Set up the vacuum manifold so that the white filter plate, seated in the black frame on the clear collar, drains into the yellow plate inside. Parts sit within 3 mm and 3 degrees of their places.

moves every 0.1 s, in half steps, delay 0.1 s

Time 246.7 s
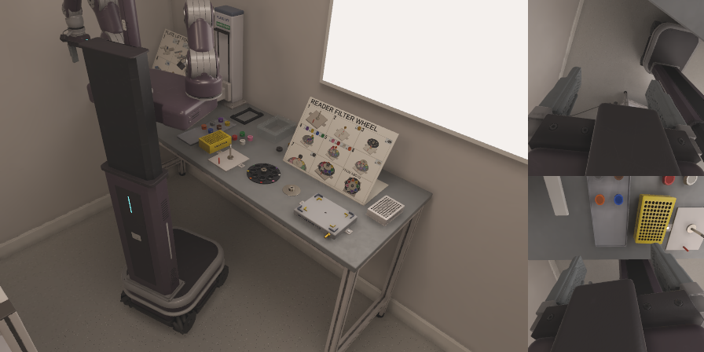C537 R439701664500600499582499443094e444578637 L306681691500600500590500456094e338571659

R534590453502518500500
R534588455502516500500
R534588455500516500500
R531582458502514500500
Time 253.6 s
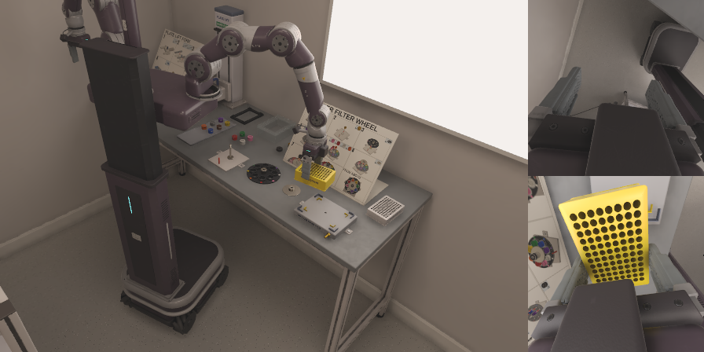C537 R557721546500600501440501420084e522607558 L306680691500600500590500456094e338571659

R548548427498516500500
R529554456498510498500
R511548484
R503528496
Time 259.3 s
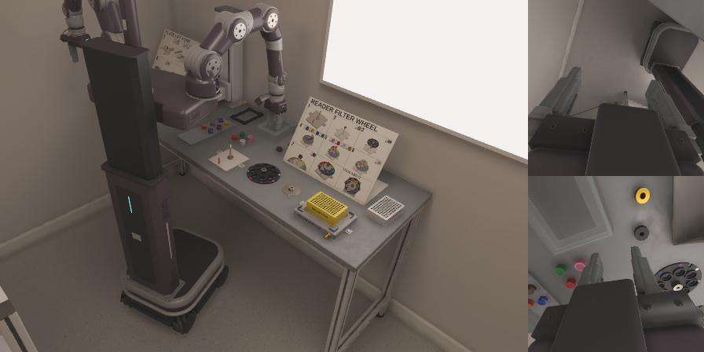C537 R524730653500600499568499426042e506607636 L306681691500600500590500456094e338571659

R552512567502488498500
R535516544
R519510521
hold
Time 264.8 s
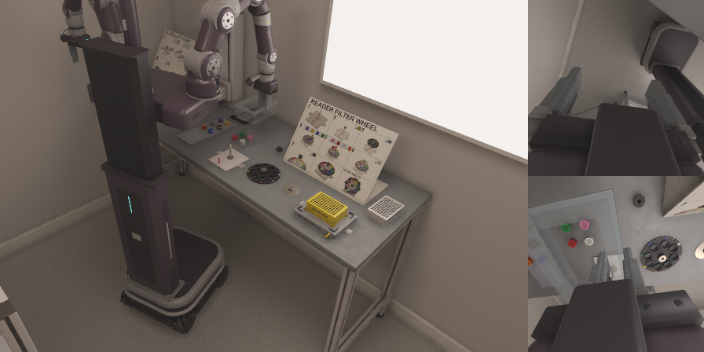C537 R510704644500600499575499434022e493582626 L306681691500600500590500456094e338571659

B500502481
B500503468
B500505457
B500506447
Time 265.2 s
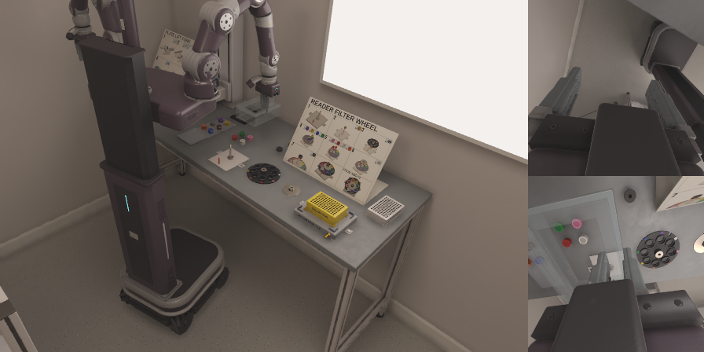C537 R513704636500600500570500429022e494582621 L313681699500600500587500450094e341571663

B501507437
B501507431
B500507428
B500508426
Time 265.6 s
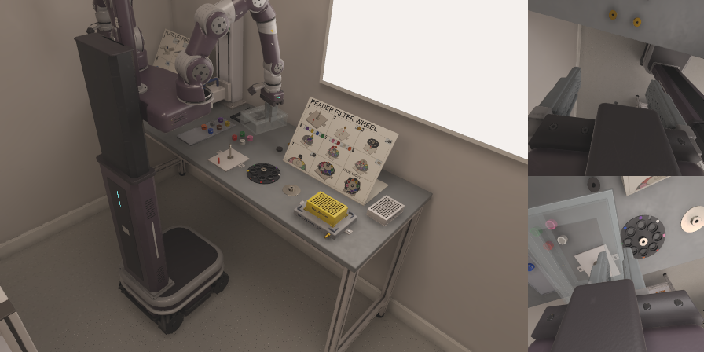C537 R516704616500600500555500416022e495582606 L333681717500600500575500434094e353571675

B501508428
B501507430
B500506437
B500506445
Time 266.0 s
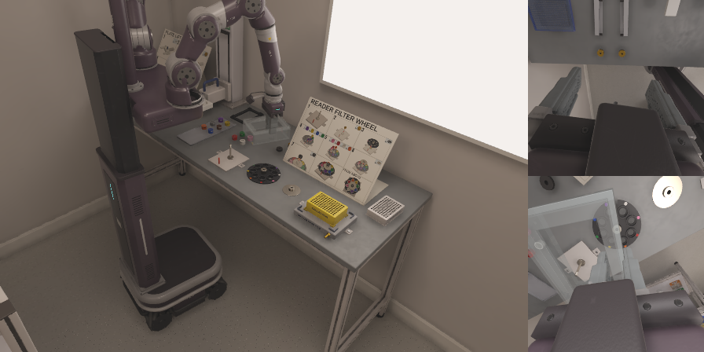C537 R516704593500600500536500407022e493582587 L359681731500600500559500419094e369571687

B500505455
B500504467
B500502479
hold
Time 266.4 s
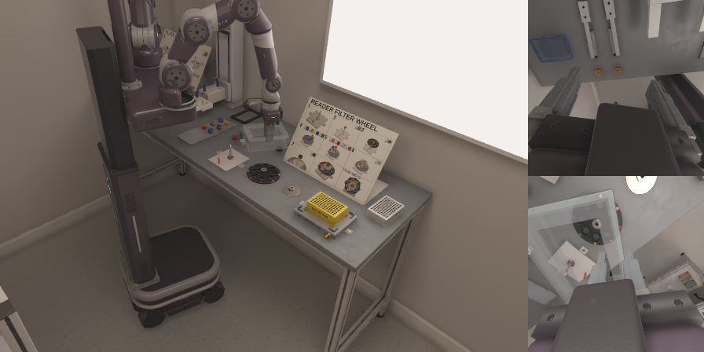C537 R513704580500600500524500403022e489582576 L375681737500600500548500412094e381571692

hold
hold
hold
hold
R509500482500502500500 L518506509500500500460
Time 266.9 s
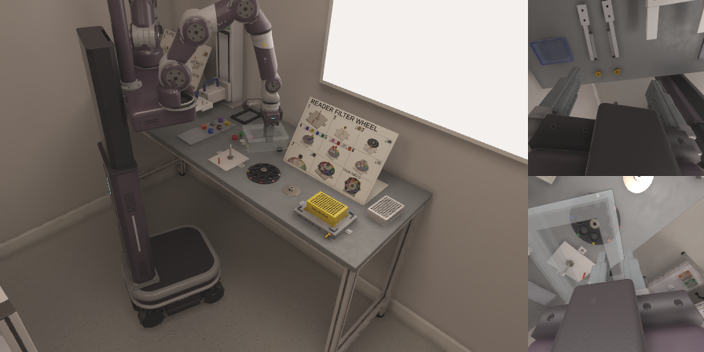C537 R513704580500600500523500403022e489582575 L375681737500600500548500412094e382571692

R524506463500506500500 L540516522500500500460
R542512446502518499500 L563526533500498500460
R554516429502532499500 L583534532500496500476
R558518420500540500500 L593538507502494499500
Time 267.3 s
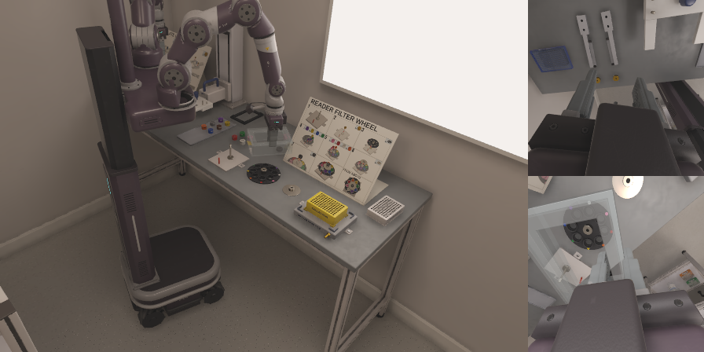C537 R519706573500600500516500401022e492584570 L384684742500600500548500412040e386574697

R559518417500542500500 L592540474502492499500
R558518415500544500500 L585538447502492499500
R557516416499546498500 L579534430502492499500
R559516417501546497500 L575534422501492497500
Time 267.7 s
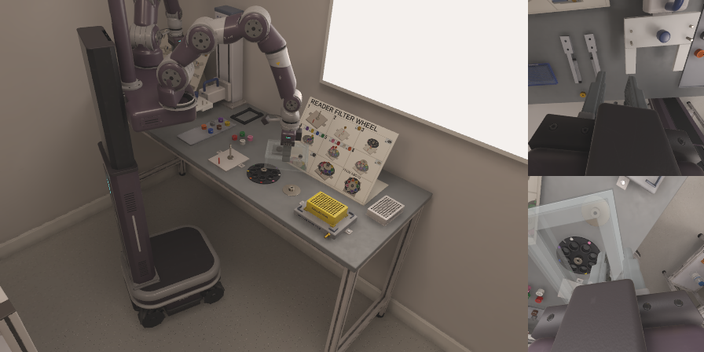C537 R532711555498600500484500401022e499592558 L404693738499600500553500415030e398578700

R560518419501544497500 L574536423501492497500
R558518420499544498500 L574536425499492498500
R558518420499544498500 L574536425499492498500
R557522422499542498500 L575538422498492496500
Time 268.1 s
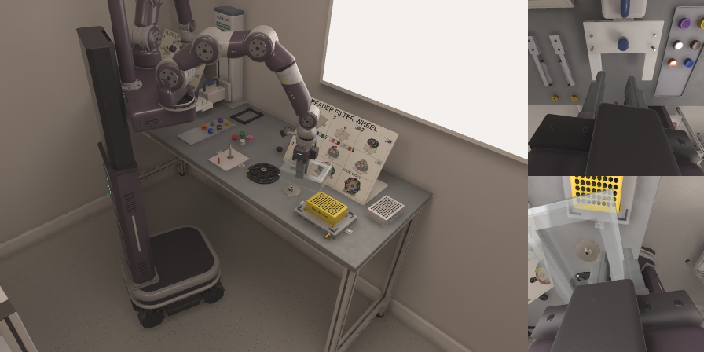C537 R545715537499600500451500413022e504603547 L421701722499600501558501419030e410580696

R553526427498536496500 L576538424498492496500
R540526445500522496500 L576538429499492498500
R523522466501510497500 L578538437499492498500
R511512486 L583540470499492498500
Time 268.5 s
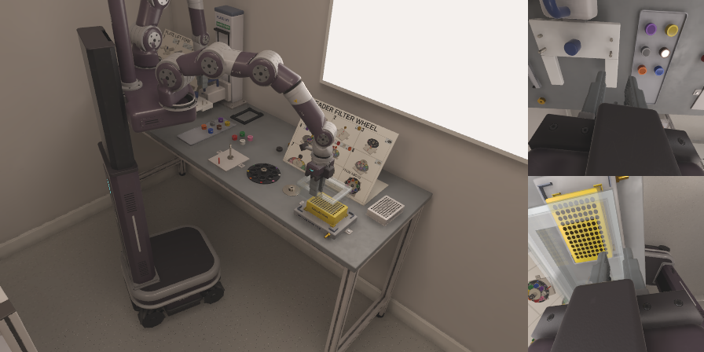C537 R556722521499600501431500428022e507618539 L439710705499600501563501423030e426586691

L589544507498490496500
L587542540498490496500
L581538560501492497500
L580536567501492497500
